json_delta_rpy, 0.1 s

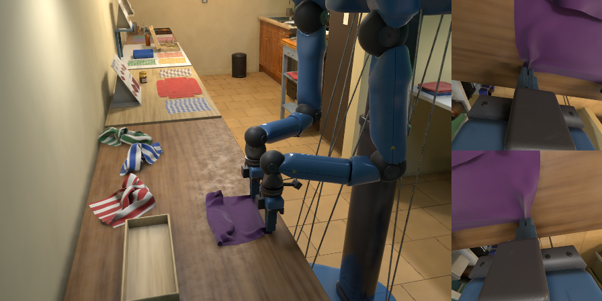R 317 -57 822, 1 0 -100, -1 -100 0, 2. L 321 139 822, 0 0 -100, 0 -100 0, 2. Base. Camera 647 1065 1540, -18 -89 -42, -98 21 -2

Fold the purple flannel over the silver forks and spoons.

{"right": {"position": {"x": 3.4, "y": 0.2, "z": 7.2}, "rotation": {"roll": -0.1, "pitch": -0.3, "yaw": 0.0}, "grip": 0.04}, "left": {"position": {"x": 3.5, "y": -0.7, "z": 7.2}, "rotation": {"roll": 0.1, "pitch": -0.2, "yaw": 0.0}, "grip": 0.04}}
